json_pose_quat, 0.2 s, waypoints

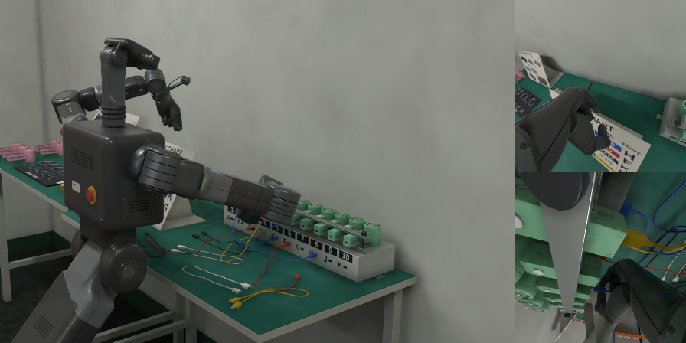R 533 108 106, 32 95 -6, -22 2 -97, 0, tips 14 37 105, 19 54 108, 6 45 62, -11 43 56, -22 42 51. L 471 426 323, 14 -26 -95, -65 -75 11, 14, tips 17 -27 107, 17 -67 108, 6 -44 74, -10 -41 66, -22 -39 60. Base. Camera -779 -1593 776, 60 76 -25, 78 -62 1
{"right": {"position": [0.533, 0.108, 0.106], "rotation": [0.686, -0.700, 0.195, -0.036], "gripper": 0.000, "thumb": [0.014, 0.037, 0.105], "index": [0.019, 0.054, 0.108], "middle": [0.006, 0.045, 0.062], "ring": [-0.011, 0.043, 0.056], "little": [-0.022, 0.042, 0.051]}, "left": {"position": [0.471, 0.426, 0.323], "rotation": [0.100, 0.929, -0.338, 0.113], "gripper": 0.014, "thumb": [0.017, -0.027, 0.107], "index": [0.017, -0.067, 0.108], "middle": [0.006, -0.044, 0.074], "ring": [-0.010, -0.041, 0.066], "little": [-0.022, -0.039, 0.060]}, "base": [0.000, 0.000, 0.000]}

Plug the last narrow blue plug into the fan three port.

{"right": {"position": [0.533, 0.107, 0.107], "rotation": [0.692, -0.698, 0.178, -0.053], "thumb": [0.021, 0.054, 0.096], "index": [0.023, 0.038, 0.097], "middle": [0.006, 0.045, 0.063], "ring": [-0.010, 0.043, 0.056], "little": [-0.021, 0.042, 0.051]}, "left": {"position": [0.471, 0.426, 0.322], "rotation": [0.100, 0.929, -0.338, 0.112], "thumb": [0.016, -0.027, 0.106], "little": [-0.021, -0.040, 0.059]}}
